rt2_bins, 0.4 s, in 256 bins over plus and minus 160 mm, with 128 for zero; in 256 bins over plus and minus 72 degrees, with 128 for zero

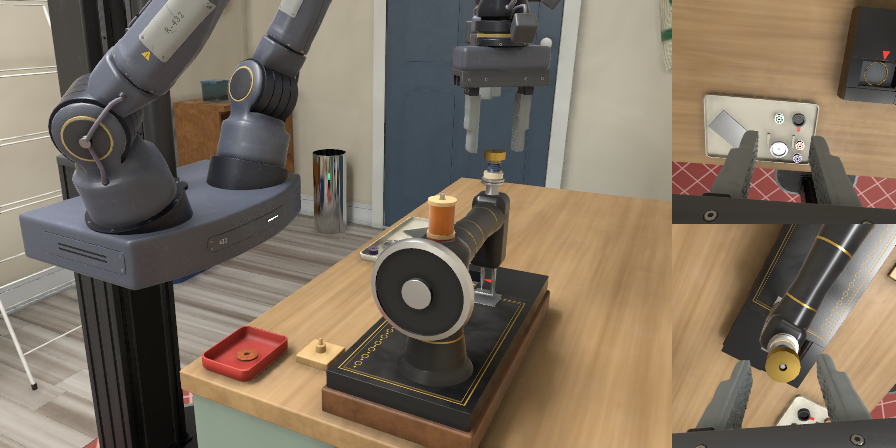R 611 -9 281, 0 0 -100, -82 -57 0, 50. L 531 241 320, 0 0 -100, 0 -100 0, 40. Base. Camera 814 -787 434, -47 82 -32, 87 49 -1

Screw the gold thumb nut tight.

0 108 110 166 127 127 155 138 128 128 128 128 128 128 163 128 128 128
